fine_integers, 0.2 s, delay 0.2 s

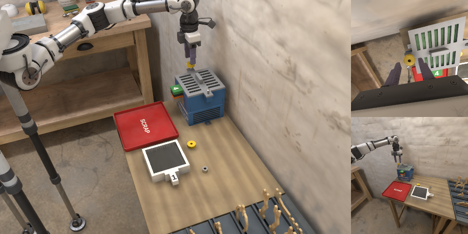R 831 136 204, 0 -1 -100, 20 -98 0, 46. Base. Camera 653 -978 865, 7 76 -65, 99 -14 -6
83113,13617,20421,31213,3104,-32,4569,0,0,0

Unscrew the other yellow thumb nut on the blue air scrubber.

83132,13561,20216,31218,3121,-41,4569,0,2,0
